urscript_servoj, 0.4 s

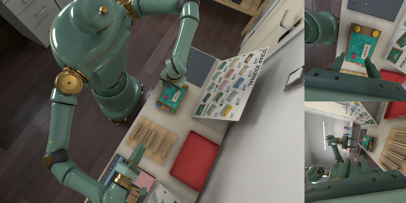R joints 71 68 -43 81 -62 107 136, 523 -316 223, -3 98 -21, 39 -18 -90, 30. L joints 128 15 -103 97 -99 97 -41, 492 20 144, 0 0 -100, 100 0 0, 60. Torso joints 186. Base. Camera 577 -314 920, -16 27 -95, 87 50 0
servoj([1.2473, 1.1808, -0.7576, 1.4074, -1.0756, 1.8611, 2.3759]) # right
rq_move(186) # right
servoj([2.2350, 0.2626, -1.7947, 1.6965, -1.7246, 1.6935, -0.7208]) # left
rq_move(116) # left
set_torso([0.186])
set_base([0.000, 0.000, 0.0000])

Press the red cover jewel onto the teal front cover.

servoj([1.2476, 1.1813, -0.7574, 1.4086, -1.0757, 1.8604, 2.3770]) # right
servoj([2.2864, 0.3094, -1.7879, 1.7084, -1.6970, 1.7431, -0.7784]) # left
set_base([0.000, 0.000, 0.0001])
